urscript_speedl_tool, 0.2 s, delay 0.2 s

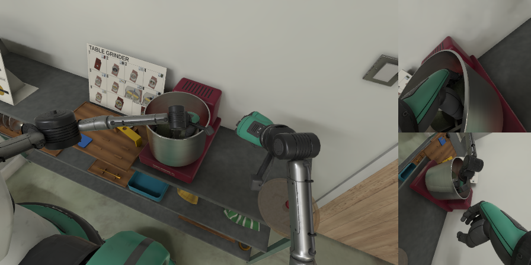R 191 474 363, 38 82 42, -75 1 67, 26, tips 15 26 124, 21 67 125, 4 67 125, -13 68 122, -27 70 109. L 18 661 515, -3 100 1, -37 0 -93, 78, tips 15 -2 125, 21 -96 127, 4 -95 126, -13 -94 122, -28 -94 107. Base. Camera 833, 6 78 62, 100 -8 0

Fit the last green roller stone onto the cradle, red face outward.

speedl(in_tool([0.000, 0.000, 0.000, 0.00, 0.00, 0.00]), a=5) # right
rq_move(186) # right
set_thumb([0.000, 0.000, 0.000]) # right
set_index([0.000, 0.000, 0.000]) # right
set_middle([0.000, 0.000, 0.000]) # right
set_ring([0.000, 0.000, 0.000]) # right
set_little([0.000, 0.000, 0.000]) # right
speedl(in_tool([-0.002, 0.007, 0.035, 0.03, 0.00, 0.04]), a=5) # left
rq_move(88) # left
set_thumb([0.000, 0.000, 0.000]) # left
set_index([0.000, 0.000, 0.000]) # left
set_middle([0.000, 0.000, 0.000]) # left
set_ring([0.000, 0.000, 0.000]) # left
set_little([0.000, 0.000, 0.000]) # left
set_base([0.000, 0.000, 0.00])
